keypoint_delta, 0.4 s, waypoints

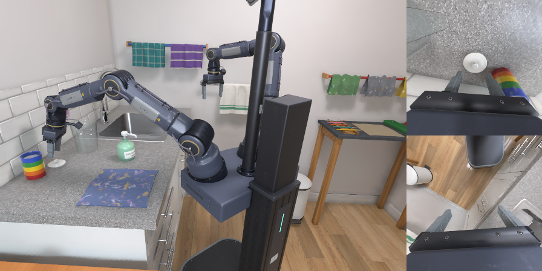R 62 296 1290, 0 100 0, -80 0 -60, 110. L -640 475 895, -25 97 -3, 14 0 -99, 56. Base. Camera 1451, 1 39 92, 100 -3 0

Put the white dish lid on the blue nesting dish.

R500500500500500500500500500 L499506500500500508502500492 B500500500
